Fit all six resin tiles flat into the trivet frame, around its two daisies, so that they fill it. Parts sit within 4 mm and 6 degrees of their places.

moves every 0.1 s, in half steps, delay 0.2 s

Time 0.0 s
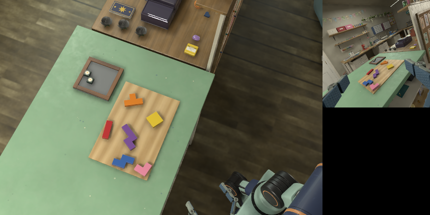C565 R553887352450507586586516549138e658831305

hold
B505500500
B517500500
B533500500
B546500500
B553500500
B552500500
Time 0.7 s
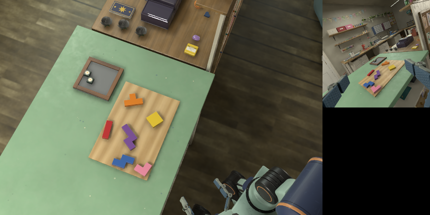C565 R546887357450507586586516549138e653831309

B545500500
B532500500
B516500500
hold
hold
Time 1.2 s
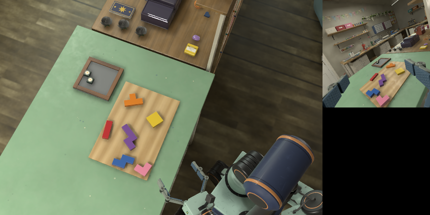C565 R527887372450507586586516549138e633831324

hold
hold
hold
R492478493501502506461
R483452484504502512500
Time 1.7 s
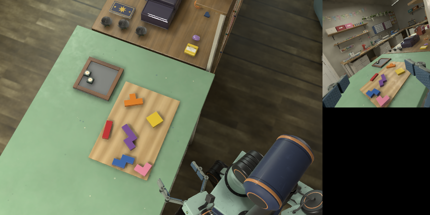C565 R527887372450507586586516549138e632831325

R477428476505504515500
R473410469505504520500
R471394461505500522500
R471384456505498524500
R474378453507496523500
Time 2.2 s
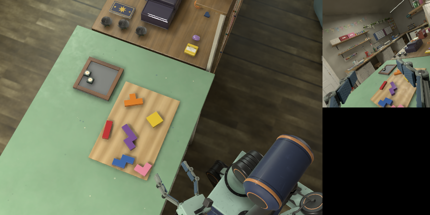C565 R522870366452498588585525547100e632832323

R475378450506494521500
R481378449505490520500
R486378451505488518500
R491376451503486514500
R495376451504484512500
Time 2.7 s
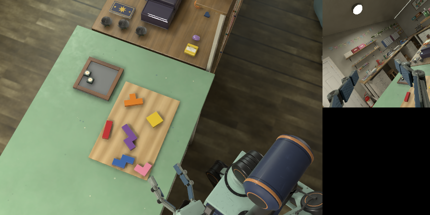C565 R515838353448486585576539552099e632832324

R502376454503482510500
R508374453503480510500
R515376459501478506500
R524376463499478503500
R535376471498478501500
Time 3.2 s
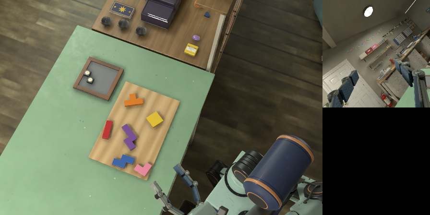C565 R515805340437481576563545563099e633827331

R543378478499478498500
R553384494498478496500
R563388509495478494500
R571402529493482490500
R574416550494486487500
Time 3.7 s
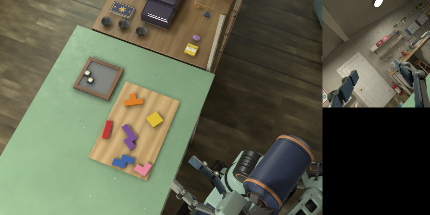C565 R527772335422486562550546574099e636820346

R574434575493492486500
R569454593490498485500
R560478606490502485500
R550496616490504485500e521502554
R538514624491508487500e525508554
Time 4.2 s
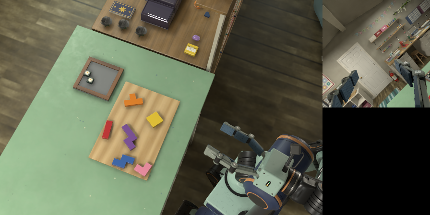C565 R546753353416502554549545575099e638816363

R525526626491512487500e528514546
R513538623492512488500e530516541
R505548621492512488500e531518540
R495556619495514489500
R487562616495514489500
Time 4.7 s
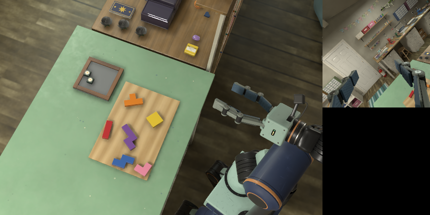C565 R553759386420517558558545568099e646819377

R477568610495512489500
R471572607495510491500
R464576601497510490500
R459580597497510490500
R453582589498508492500e505506522
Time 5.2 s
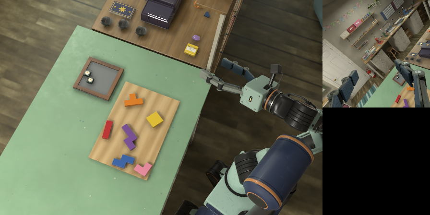C565 R548777416428527564569542560099e653824386

R449584586497506495500
R442588581498504492500
R439590574498504492500
R433590567499502494500
R432592566501502493500
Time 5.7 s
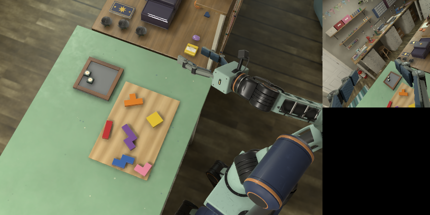C565 R534800440434534567575537555099e653825391

R429594558501500493500e463478507
R426596553501498493500
R423596548501496493500
R421598542500494491500
R418600537500492491500
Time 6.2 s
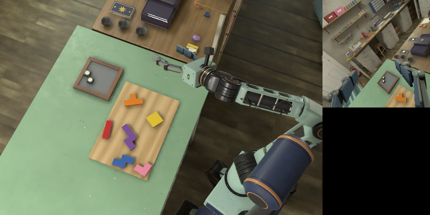C565 R515825457437538567577532554099e644820393

R420600532501492493500
R418602524502490490500
R418602519502488490500
R417606513502486490500
R420606505501484488500
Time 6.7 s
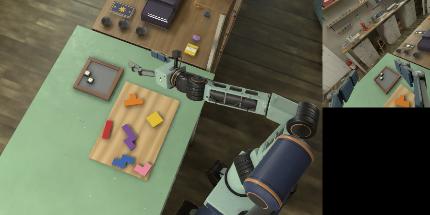C565 R493851466436544563576525560099e622810390

R422606497500482487500
R429600493501482488500
R441590489499482489500e398512489
R450582485499484489500e421514504
R454586480499482489500
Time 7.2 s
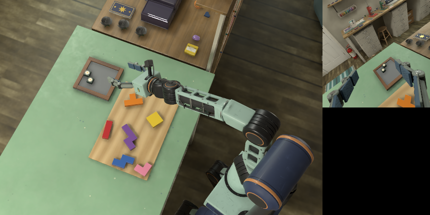C565 R473878466432550554568516571099e587807381

R447598466500476487500
R446610455500472482500
R458608447499470480500
R470606437498468479500
R485602427498466479500
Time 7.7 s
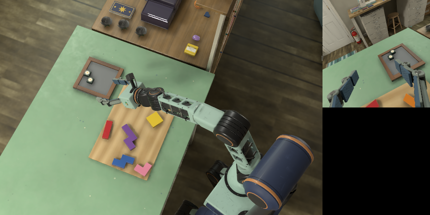C565 R459903458430559539553508584099e566812383

R496590426498466479500
R508572431499470480500
R514554444499476485500
R517540458499482489500
R512526471498488492500
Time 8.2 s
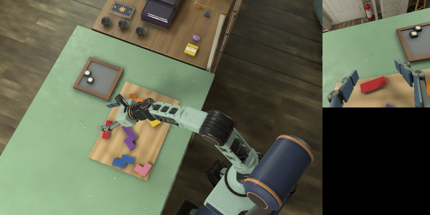C565 R457926440433572519527500596099e555818385

R506512486
R502502495499498498500
R500500500
hold
R500506500
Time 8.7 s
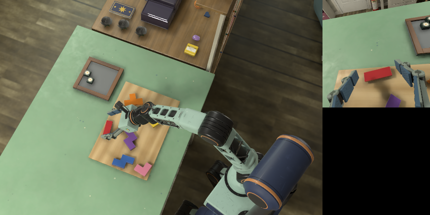C565 R459931435436575513520500598099e554818385

R496516497
R496528496e478514496
R496534497
R499530498
R501516502500502500500
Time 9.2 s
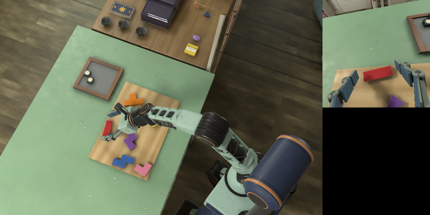C565 R458935434436576513520500598099e551820385

hold
hold
hold
R502504499
R502506499500500500474
hold
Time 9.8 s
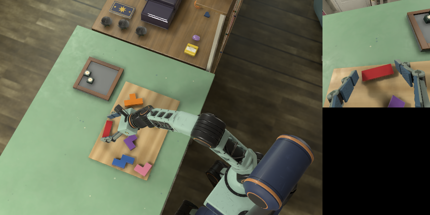C565 R458938434436576514521500598099e548822384

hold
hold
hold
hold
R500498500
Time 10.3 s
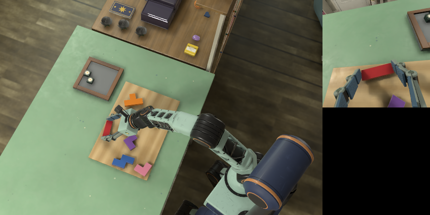C565 R459938434436576514521500598082e548822384

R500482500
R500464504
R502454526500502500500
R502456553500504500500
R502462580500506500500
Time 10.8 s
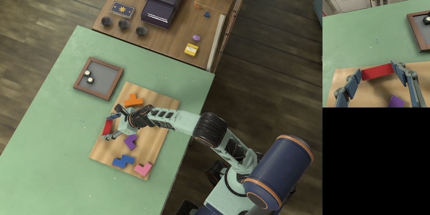C565 R459935434436576514521500598083e551820385

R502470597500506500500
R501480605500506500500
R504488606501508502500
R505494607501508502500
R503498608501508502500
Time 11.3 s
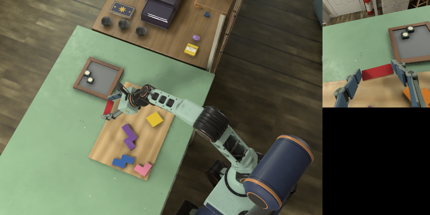C565 R459926456437576516526500597082e550821391

R503506608500508500500
R504512606501508502500
R503518595501508502500
R504522579503508501500
R502524557503508501500
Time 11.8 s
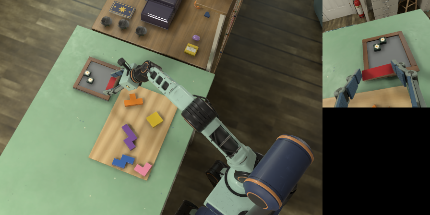C565 R460926485438576521532501595082e542831404

R501524538501506502500
R500514518
R500504504
R500500500
hold
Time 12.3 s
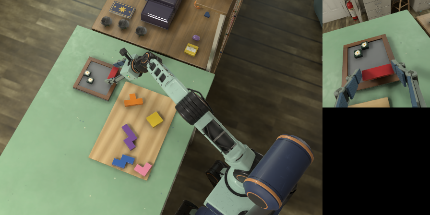C565 R461932499439575524537501593082e538839413

hold
R498504501
R496508502
R495510503
R495508503
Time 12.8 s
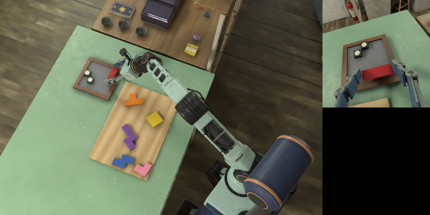C565 R461933499439575524537500593082e538839413

R496510502
R500512500
R500512500
R503508501
R503506501
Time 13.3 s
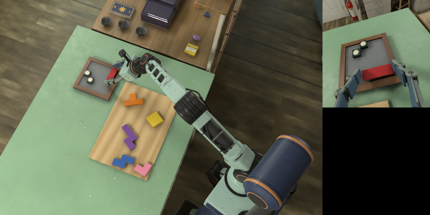C565 R460935500439575524537500593082e537841414

R504506500
R503508501
hold
hold
R502506499
